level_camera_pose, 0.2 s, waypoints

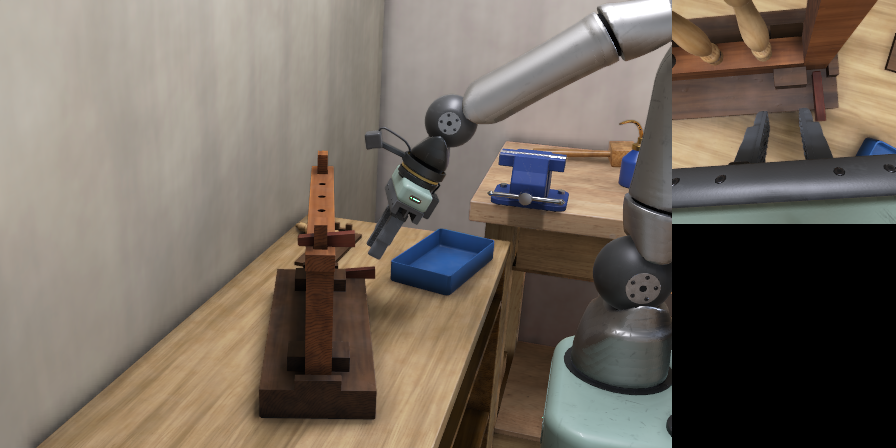R 74 450 1134, -46 89 0, -2 -1 100, 30. Base. Camera 568, 1 34 94, 100 -2 0
R518613534454589500498499600030 B500500500

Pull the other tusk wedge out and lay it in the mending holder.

R517605523454589499498500600030
